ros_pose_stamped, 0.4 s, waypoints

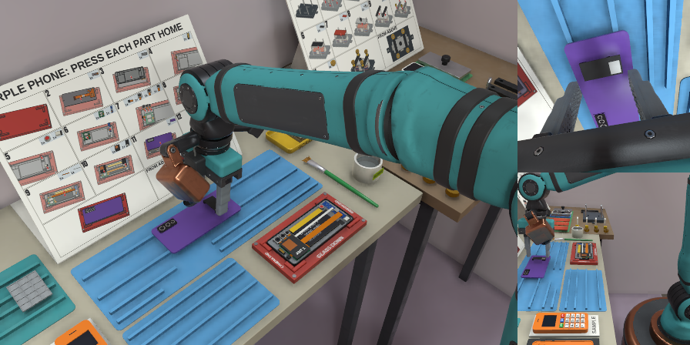R 630 -215 34, 3 9 -100, -93 36 0, 55. Camera 264 336 702, 32 -66 -68, -90 -44 0
pose: {position: {x: 0.6298, y: -0.2148, z: 0.0335}, orientation: {x: -0.564, y: 0.824, z: 0.028, w: 0.039}}
gripper: {position: 0.0548}

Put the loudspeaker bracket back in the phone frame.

pose: {position: {x: 0.6300, y: -0.2147, z: 0.0209}, orientation: {x: -0.564, y: 0.824, z: 0.028, w: 0.039}}
